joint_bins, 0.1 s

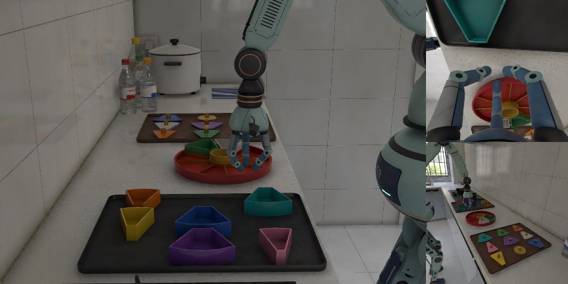R joints 7 33 120 0 21 20, 415 -56 78, 2 -1 -100, 89 -45 2, 24, tips 0 -20 146, 17 10 146, -17 10 147. Torso joints 315. Base. Camera 502 1127 514, 0 -95 -30, -100 1 -1

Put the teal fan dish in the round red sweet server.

117 129 128 125 127 139 44 128 128 128 128 128 128 128 128 128 128 128 128 128
